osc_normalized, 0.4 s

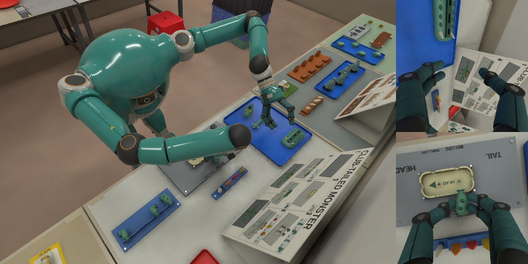R 517 38 58, -37 8 -93, 11 99 4, 19, tips 0 -19 145, 12 17 146, -12 16 147. L 614 289 131, 76 -12 -64, 65 10 75, 64, tips 0 41 145, 12 -40 146, -12 -40 146. Base. Camera 795 -324 777, -44 42 -79, 67 74 3

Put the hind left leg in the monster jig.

[-0.002, 0.003, -0.007, 0.014, -0.009, 0.011, 0.94, 0.000, 0.000, 0.000, 0.000, 0.000, 0.000, 0.000, 0.000, 0.000, 0.000, 0.000, 0.000, 0.000, 0.000, 0.000, -0.02, 0.000, 0.000, 0.000, 0.000, 0.000, 0.000, 0.000, 0.000, 0.000, 0.000, 0.000, 0.000]
